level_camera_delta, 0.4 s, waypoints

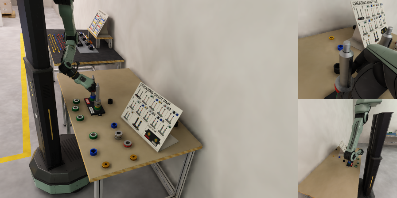R -329 826 1457, 23 85 47, 90 0 -44, 27, tips 19 24 148, 19 86 150, 8 54 75, -13 52 68. Base. Camera 947, 7 51 86, 99 -13 0

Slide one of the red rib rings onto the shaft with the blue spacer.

R500539499500500500484t502523495i503477494m500499501r500500500
